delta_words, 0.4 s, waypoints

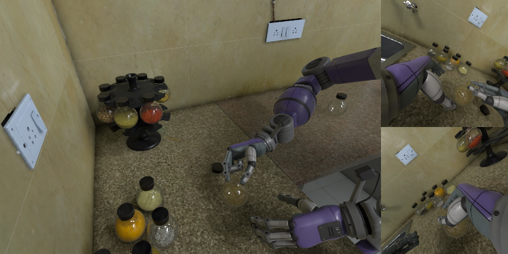R 102 432 387, -31 33 -89, -94 5 34, 12, tips 15 27 124, 15 65 125, 6 44 62, -11 43 56. L 166 438 296, -52 51 69, 80 0 60, 86, tips 15 4 124, 21 -97 126, 4 -98 125, -12 -98 122. Camera 534, -2 56 83, 100 4 0

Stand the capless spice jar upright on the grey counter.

R down 6 tipnear 4 tipleft 3 close 12t501516496i503484495m500500500r500499500 L left 14 down 12 away 19 tipaway 0 open 1t500500500i500500499m500500500r500500500
